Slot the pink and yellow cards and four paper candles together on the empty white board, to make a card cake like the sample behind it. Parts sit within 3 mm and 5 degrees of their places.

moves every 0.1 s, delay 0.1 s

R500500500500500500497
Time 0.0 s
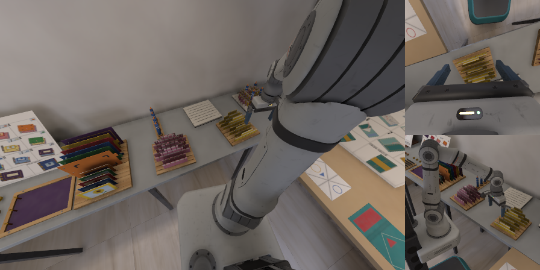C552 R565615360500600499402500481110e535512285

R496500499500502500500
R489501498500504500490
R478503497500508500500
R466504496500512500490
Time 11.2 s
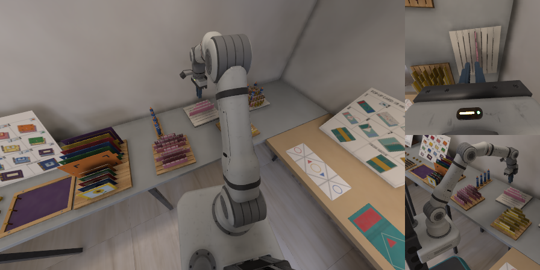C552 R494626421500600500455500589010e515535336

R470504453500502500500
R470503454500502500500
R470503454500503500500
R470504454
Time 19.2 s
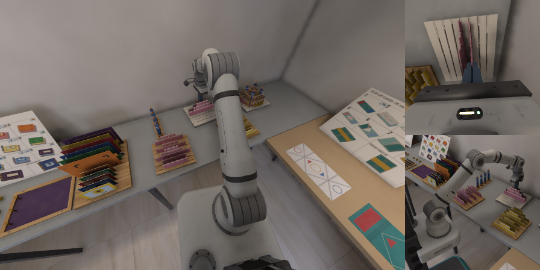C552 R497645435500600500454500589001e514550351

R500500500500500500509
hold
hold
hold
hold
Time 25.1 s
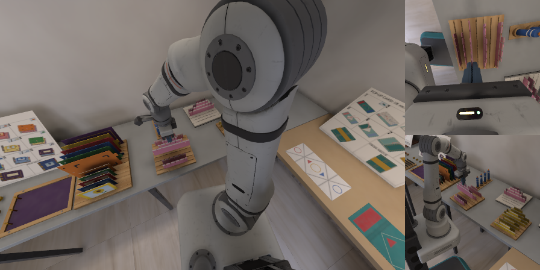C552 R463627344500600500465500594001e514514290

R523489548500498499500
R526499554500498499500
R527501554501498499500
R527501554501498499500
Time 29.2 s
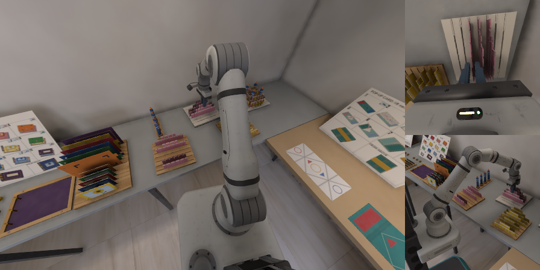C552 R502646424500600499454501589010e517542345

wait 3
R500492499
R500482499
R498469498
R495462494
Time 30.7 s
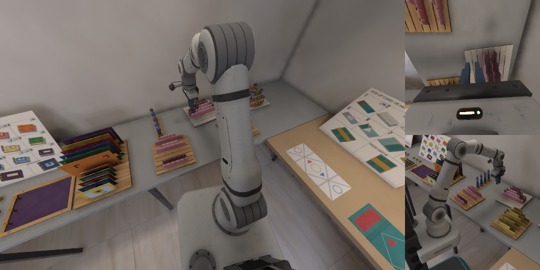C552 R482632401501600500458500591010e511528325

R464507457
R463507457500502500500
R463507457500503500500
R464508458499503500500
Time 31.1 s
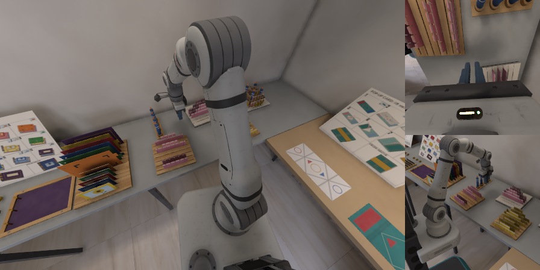C552 R467635383501600500461500592010e505524316

R467512461499502501500
R472516467500502501500
R483518480
R493517492
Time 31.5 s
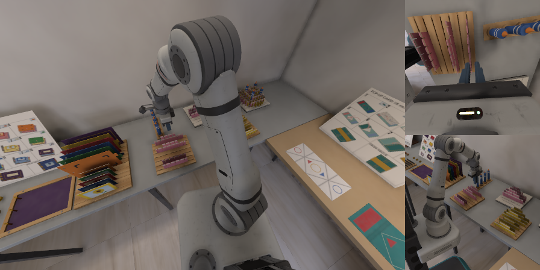C552 R454640368500600500465500594010e500524311

R499511499499500500500
hold
hold
hold
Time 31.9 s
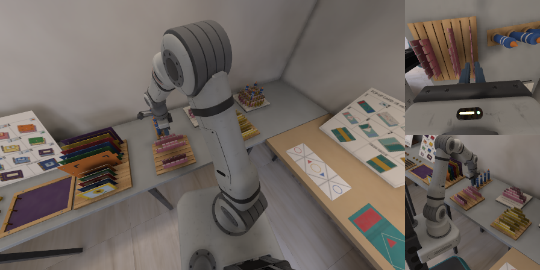C552 R452644365501600500465501594010e497525312

hold
hold
R500504500
R500509500
R500513500
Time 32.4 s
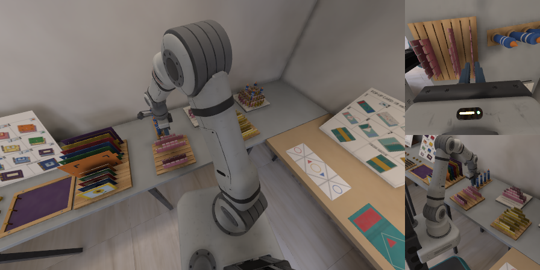C552 R452645366500600500465500594010e497525312

R500514500
R500514500
R500511500
R500506500
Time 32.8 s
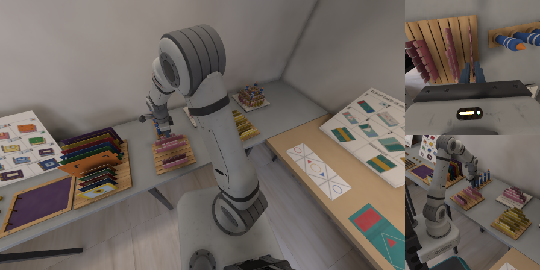C552 R452650366501600500465501594010e495527315

hold
hold
R500500500500500500490
hold
hold
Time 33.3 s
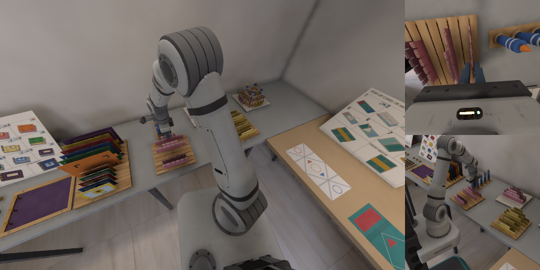C552 R452652366500600500465501594010e494528316

hold
hold
hold
R500492500
R500482500
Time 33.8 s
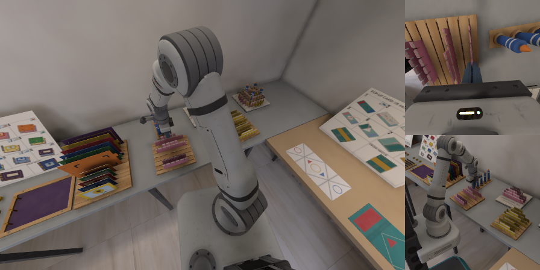C552 R452652366500600500465501594001e494528316

R501468502
R504460506
R511460518500499500500
R517466530
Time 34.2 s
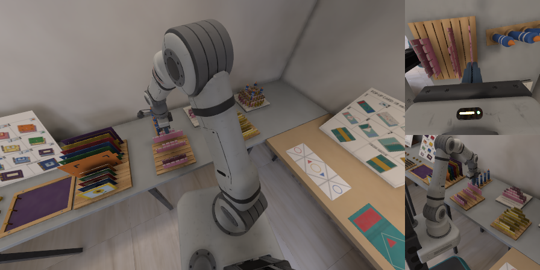C552 R453641367500600500465500594001e499524311

R523476541500498499500
R526484546501498499500
R527489549501497499500
R528489550501497499500
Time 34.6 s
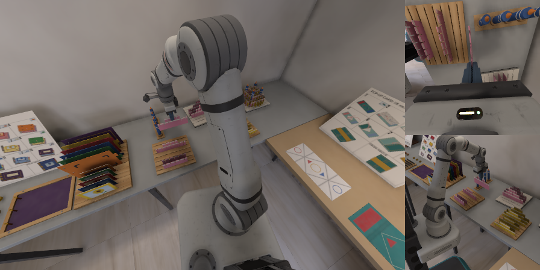C552 R461630381501600500463500593001e504524314

R528489549
R528488549501498498500
R527489549501497498500
R527489549
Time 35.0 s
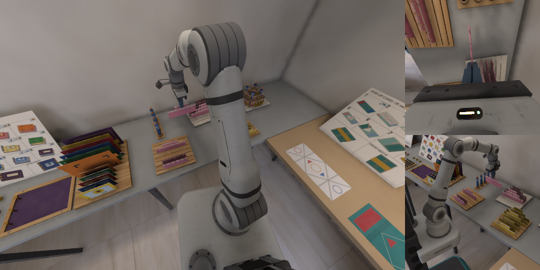C552 R472625402502600501460500592001e506529324

R528489549500498499500
R528489549501498499500
R527490549501497499500
R526493547
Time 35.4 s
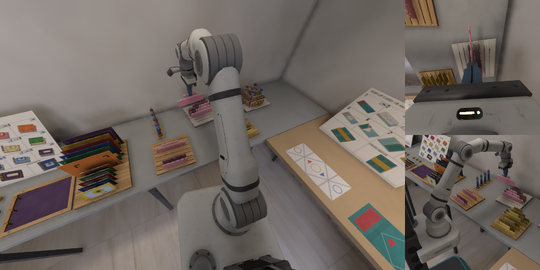C552 R483621422503600501457501590001e509536336

R523507540501498499500
R518522532
R510534518
R505539508
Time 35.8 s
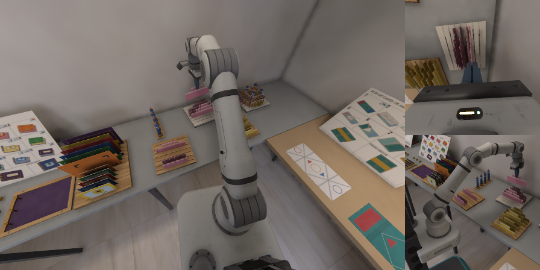C552 R493623438504600501454501589001e512548349

R501541501
R500539500
R500532499
R500522499
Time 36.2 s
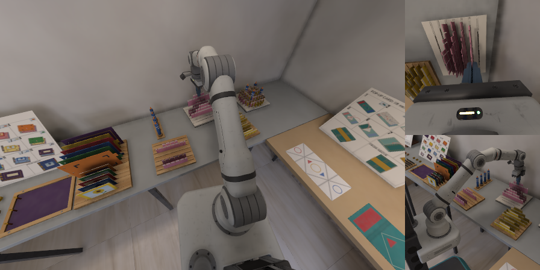C552 R494639440504600502454501589001e512553353

R500511499
R500504500
R500500500
hold
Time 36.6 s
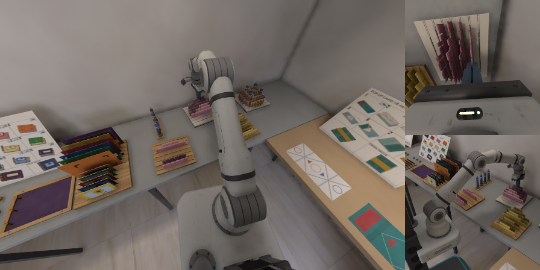C552 R494645440504600502454500589001e511555354

R500500500
R500502501
R501505501
R501507500
R500507499
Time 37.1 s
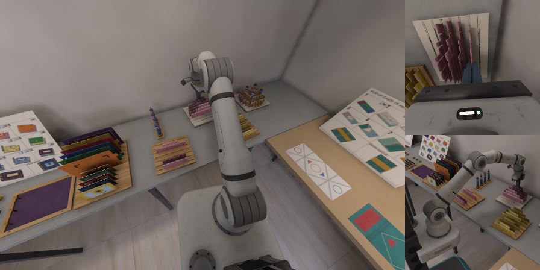C552 R494646440504600502454500589001e511556354

R498506499
R497505499
R498505499
R499505499
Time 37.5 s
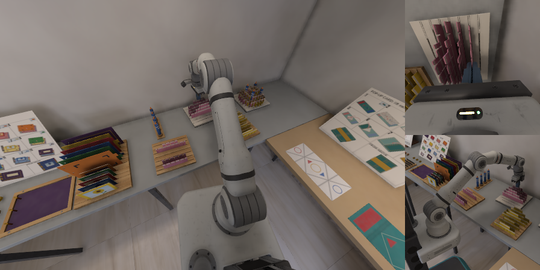C552 R494649440504600502454500589001e511556355

R500505500499500501500
R501504500499500502500
R502504500498500503500
R502503501499500503500
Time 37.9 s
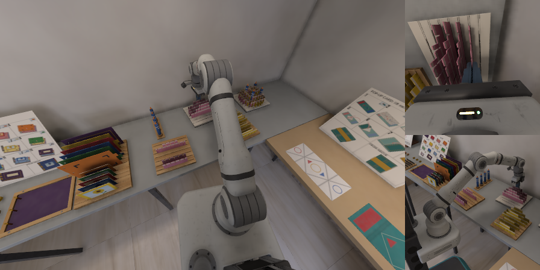C552 R494651440503600501454501589001e511558356

R501503501499500502500
hold
hold
hold
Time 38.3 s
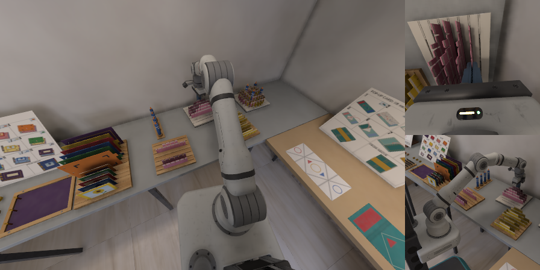C552 R494652440500600499454501589001e512559357

R500501500500500500510
R500501500500500500509
hold
hold
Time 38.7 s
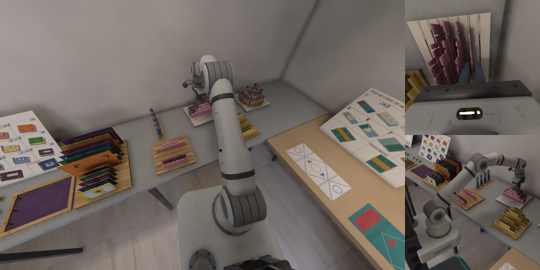C552 R494652440500600499454501589010e512559357

R500499499
hold
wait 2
R500492500
R500482500
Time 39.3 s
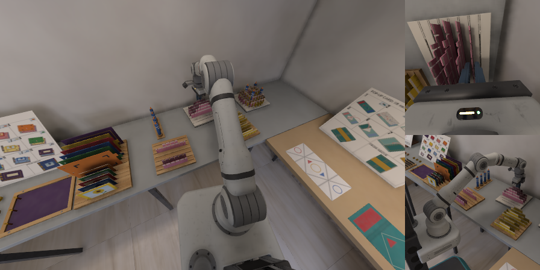C552 R494652440500600499454501589010e512558357

R500468500
R500460498
R497456491
R492459481
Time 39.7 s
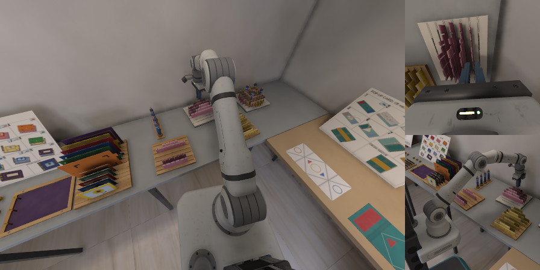C552 R494641440500600500454500589010e513554354

R485473466500501500500
R480489455500502500500
R478501449500502500500
R478504448500502500500
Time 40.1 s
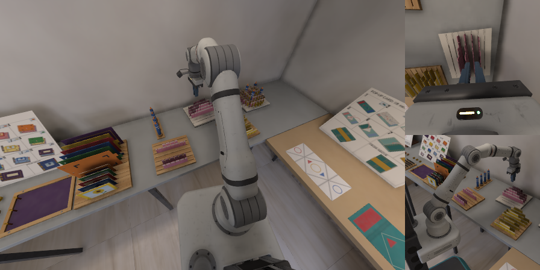C552 R489630428500600500455500589010e511542343

R478505447499502500500
R478505447499503500500
R478505448
R478505448500502500500
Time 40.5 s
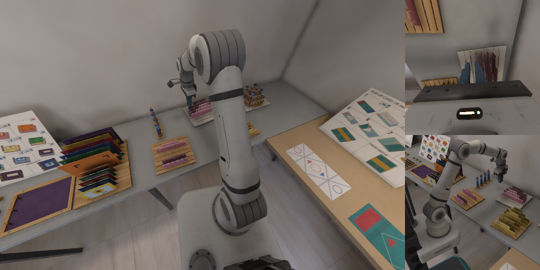C552 R480632407500600500458500591010e509531330

R477505448500502500500
R477505447499502500500
R478505447499502500500
R478505448499502501500
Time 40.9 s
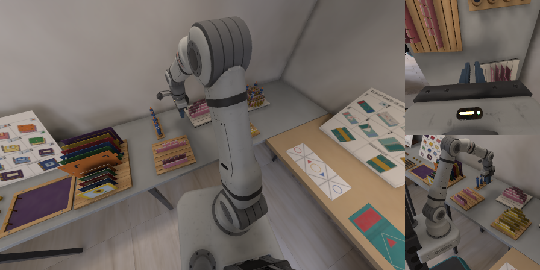C552 R471634386501600500461500592010e507525317

R478505448500502501500
R478506449499502500500
R479510452499502500500
R482514460499502500500
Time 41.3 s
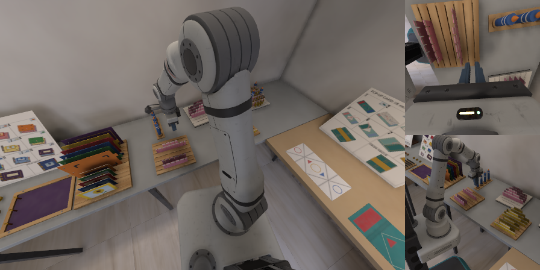C552 R462637365501600500463500593010e505520306

R490517475
R496517490
R499511499
R500504500
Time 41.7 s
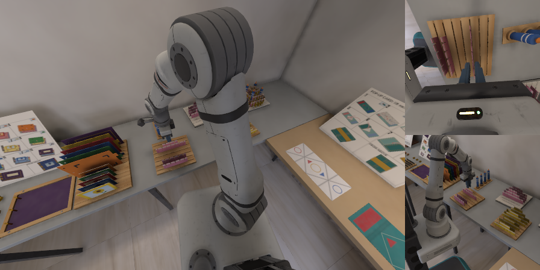C552 R457643353501600500465500594010e502520304

hold
hold
R500505500
R500510500
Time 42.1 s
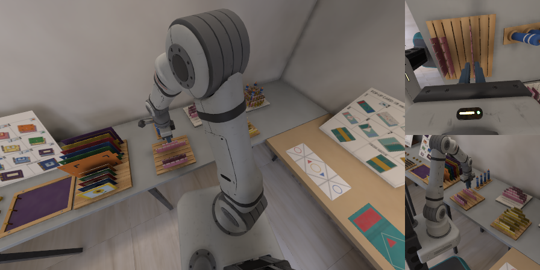C552 R457644353501600499465501594010e501521305

R500513500
R500514500
R500514499
R500511499
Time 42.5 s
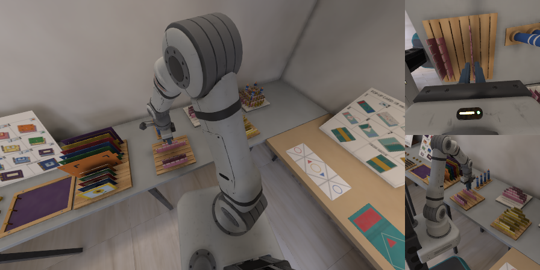C552 R457649353501600499465501594010e499522307

R500506500
hold
hold
R500499500500500500490
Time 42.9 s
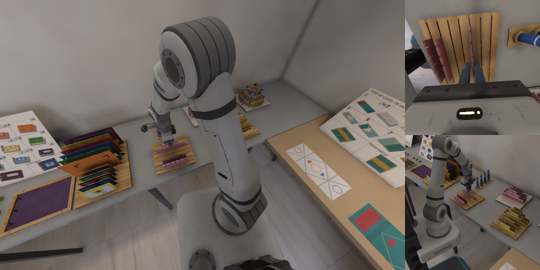C552 R457652353501600499465501594010e498523308

hold
R500500500
hold
hold
hold
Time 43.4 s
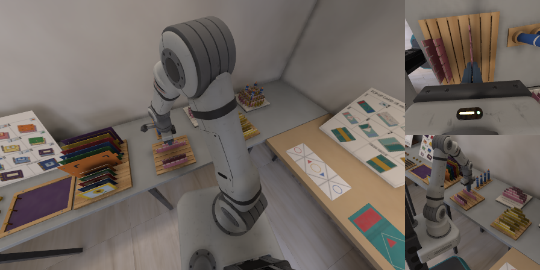C552 R457652353501600500465501594001e498523308

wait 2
R500492500
R501482500
R503469504
R508463510
R517469524500499500500
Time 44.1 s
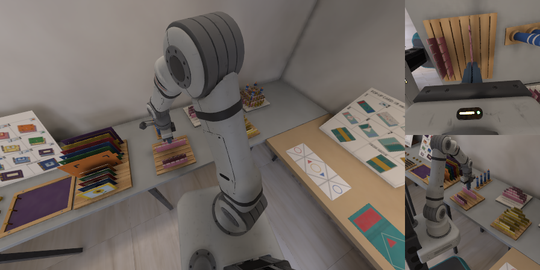C552 R457645354501600500465501594001e501521305

R526481536501498499500
R532493544501498499500
R534499546500497499500
R535502547500497499500
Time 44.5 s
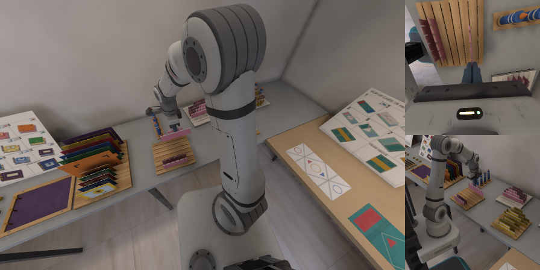C552 R466636366501600500463500593001e507520306

R535503547501497498500
R534503547
R534502547501498499500
R534503547501497499500
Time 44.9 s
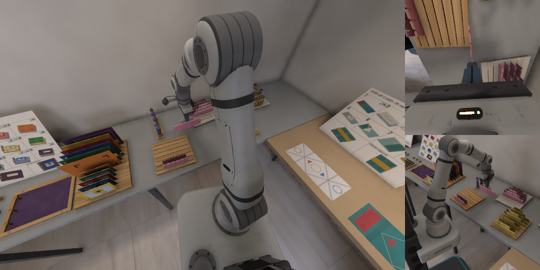C552 R480637385502600500460501592001e510524317

R535503547501497499500
R535502546501497498500
R534503546
R531507543501498499500
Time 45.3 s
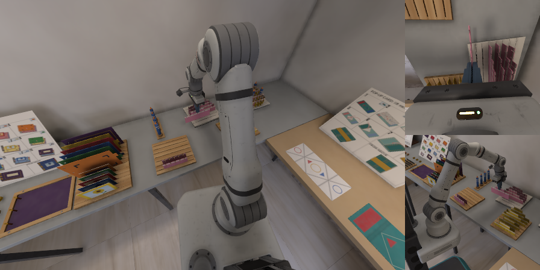C552 R495638404503600501456501590001e514529329

R527511536501498499500
R517515522
R507516509
R500511502
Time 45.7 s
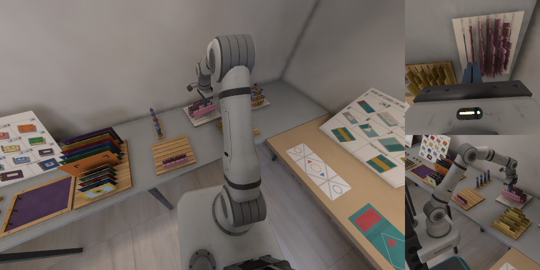C552 R505642418504600501454501589001e517537339

hold
hold
hold
hold
R500503499
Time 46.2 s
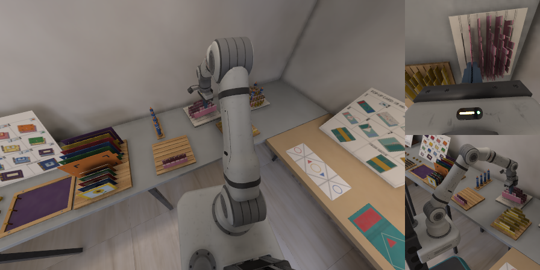C552 R505645419505600502454501589001e517538340

R500505499
R500507499
R499507500
R498506499
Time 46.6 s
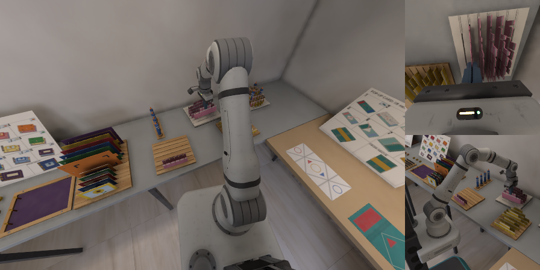C552 R505647419505600502454501589001e517539341

R497505499
R498505498
R499505499
R500505500500500501500
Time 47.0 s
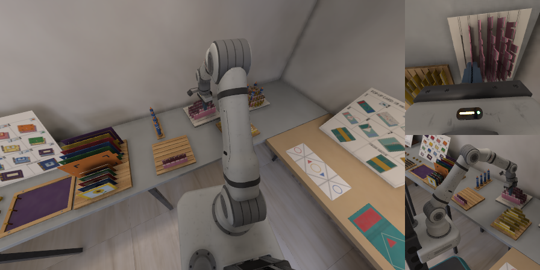C552 R505649419505600502454501589001e517539342

R501505501499500503500
R502505501498500503500
R502504501498500503500
R501502500
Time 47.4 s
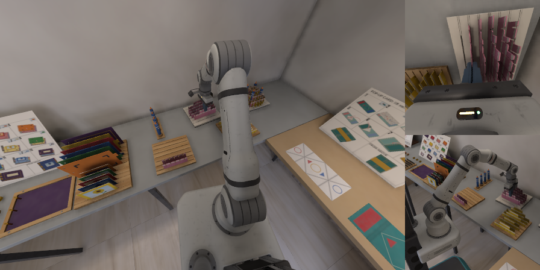C552 R505651419502600501454501589001e517541343

hold
hold
R500500500500500500510
R500500500500500500509
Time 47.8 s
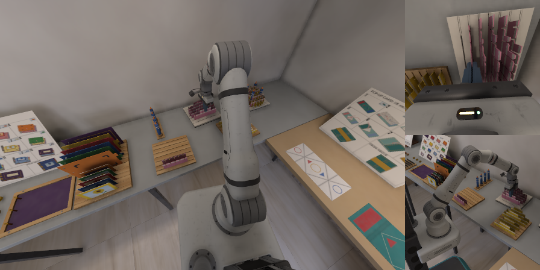C552 R505652419500600500454501589001e518541344

hold
hold
hold
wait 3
R500492500
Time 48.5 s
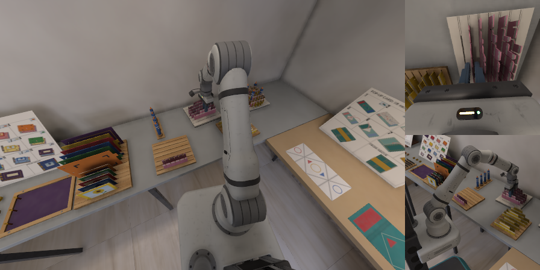C552 R505652419500600500454501589010e518541344

R500482500
R500469500
R500460498
R496456491
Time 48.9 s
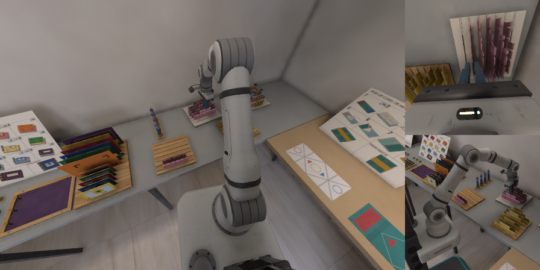C552 R505643419500600500454501589010e518539341

R491460480
R483477466500501500500
R478494456500502500500
R475506450500503500500
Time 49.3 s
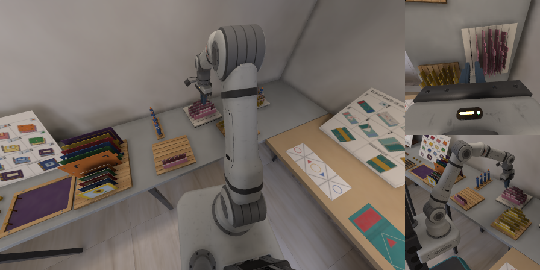C552 R500631409500600500455500589010e518530331

R475508450
R475509449499502500500
R475509449499502500500
R475509449499502500500
